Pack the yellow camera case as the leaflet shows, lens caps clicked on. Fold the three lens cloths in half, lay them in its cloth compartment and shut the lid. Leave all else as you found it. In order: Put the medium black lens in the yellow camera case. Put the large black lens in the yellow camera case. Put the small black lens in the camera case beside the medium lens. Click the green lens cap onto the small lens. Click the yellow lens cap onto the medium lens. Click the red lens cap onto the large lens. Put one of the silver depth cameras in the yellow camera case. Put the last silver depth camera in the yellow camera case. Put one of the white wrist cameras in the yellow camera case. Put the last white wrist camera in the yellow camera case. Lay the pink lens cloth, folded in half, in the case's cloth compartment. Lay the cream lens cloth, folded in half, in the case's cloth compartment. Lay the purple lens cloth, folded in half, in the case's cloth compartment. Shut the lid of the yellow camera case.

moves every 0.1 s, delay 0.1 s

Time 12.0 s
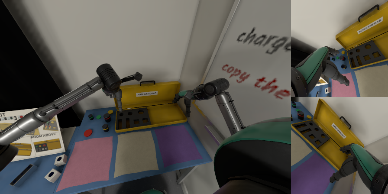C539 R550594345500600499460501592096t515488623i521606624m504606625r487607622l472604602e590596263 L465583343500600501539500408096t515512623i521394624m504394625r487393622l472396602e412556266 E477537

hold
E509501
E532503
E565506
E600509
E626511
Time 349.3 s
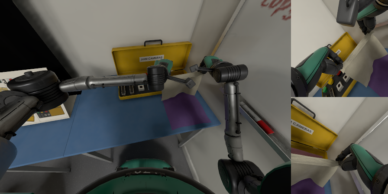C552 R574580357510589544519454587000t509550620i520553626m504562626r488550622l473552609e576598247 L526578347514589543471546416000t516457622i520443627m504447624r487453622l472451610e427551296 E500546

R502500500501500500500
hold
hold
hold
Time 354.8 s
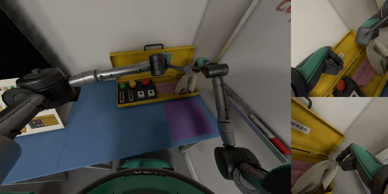C552 R575593375509591541518458589000t509550620i520553626m504562626r488550622l473552609e574595257 L526580364514590541471543415000t515459623i521448626m504447624r487449622l472447610e431550297 E500546

R497512516497499501500 L498512516497500501500t500496499i499504498m500501500
R497512516497499500500 L497513516497500501500t501488496i499508497m500503499e506498502
R496513516498500500500 L497512516497500501500t501488496
R496513515498500501500 L497512515497500501500t501498499i500503499m499500500
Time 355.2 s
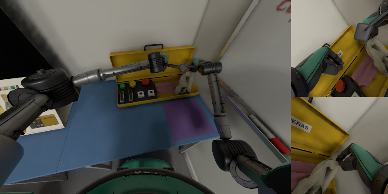C552 R574598381507593537518463591000t509550620i520553626m504562626r488550622l473552609e573593262 L525586371512592536470538413000t515458622i521449625m504448624r487449622l472447610e434550298 E500546

R497513514497499501500 L497513515497500501500t500502501i500502499m500499501
R498513514 L497514514497500501500
R498514513498500500500 L498515513497500501500
R498515511498500501500 L498515512
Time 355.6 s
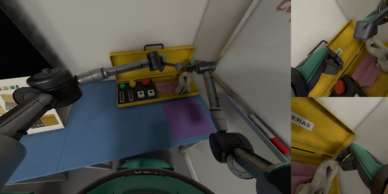C552 R573604387506594533517466592000t509550620i520553626m504562626r488550622l473552609e571590268 L524592377511594532470534411000t514459623i521449626m504448625r487449622l472447610e437550298 E500546

R497514511498500501500 L498515512498500500500
R497515511498500500500e501492510 L497516511498500501500
R498513511498500500500e506490509 L497515511498500501500t501499500
R500508506e506494506 L499509506t501498500i499503499
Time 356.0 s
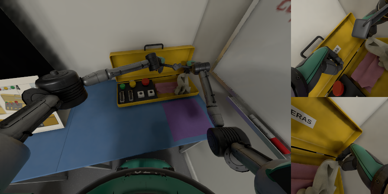C552 R572611392506595530517469594000t509550620i520553626m504562626r488550622l473552609e570588272 L523599382510595528469530410000t514459623i522449625m504447625r487449622l472447610e441552298 E500546

Re502498502 L500503502
hold
hold
hold
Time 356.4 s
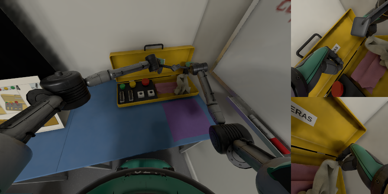C552 R572613394505596529517470594000t509550620i520553626m504562626r488550622l473552609e572586273 L522601384509596528469529410000t514459624i521449626m504448625r487449622l472447610e443552298 E500546

R500500500
R500494496501500500500 L499500497499500498500t501501500i500501500m500498500r500498500l500498500
R500481488503500500500 L496501492496500494500t501509501i500492501m500490501r500491500l499491501
R501472482505501499500 L494502487494501490500t501518501i500483501m500483501r500480500l499482500
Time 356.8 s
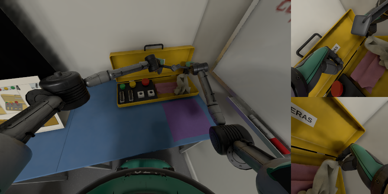C552 R571611392505595530517469594000t509550620i520553626m504562626r488550622l473552609e572586272 L522601383511596526470529409000t515459624i521448626m504447625r487448622l472446610e442552297 E500546

R500469480506500499500 L493502486494501489500t500519501i500480500m500486500l501482500
R499469481505500499500 L493502486494501490500i500483499m500488499r501490500l501487499e479504496
R499469482505500499500 L494503486494501490500i500492499r500493500l501493499e480504496
R499470484505500499500 L494503487493501490500m500496500
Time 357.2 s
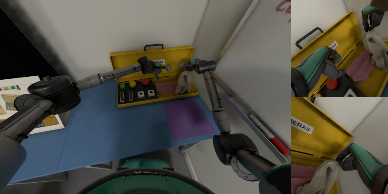C552 R572598385507592538517462591000t509550620i520553626m504562626r488550622l473552609e575590266 L520602377526595518472525407035t515478625i521428626m504429625r488430622l472427610e434555296 E500546

R497470486506500499500 L494503487493501489500
R496469488507500499500 L494502486494501489500
R495469489507500498500 L494503486494501489500
R495469489507500498500 L494503486493501490500
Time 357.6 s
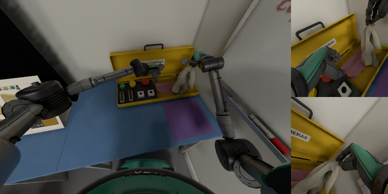C552 R570585380508588546516453587000t509550620i520553626m504562626r488550622l473552609e576592262 L518603370541591509475521406038t515480625i521427626m504427625r487426622l472424609e426558293 E500546

R495469490507500499500 L494503487493501490500
R495469491507500499500 L494504486494501490500
R495469490506500499500 L494504486494501489500
R496476492505500499500 L496502489495501492500
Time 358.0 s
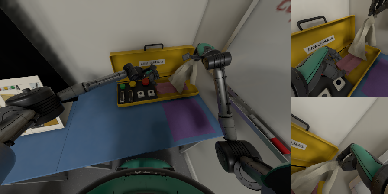C552 R568572376510583555515444581000t509550620i520553626m504562626r488550622l473552609e576593261 L516604364554584501476516404038t515480625i521427626m504427625r487426622l472424609e419560289 E500546

R498488496 L498500495
L499500499499500499500
L500501500
hold
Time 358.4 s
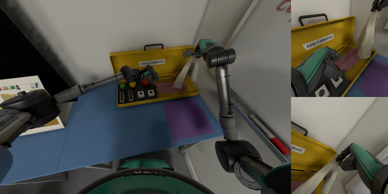C552 R568567375511581558515441579000t509550620i520553626m504562626r488550622l473552609e576593261 L516605362558581498477514404038t515480625i521427626m504427625r487426622l472424609e416562287 E500546

hold
hold
hold
hold
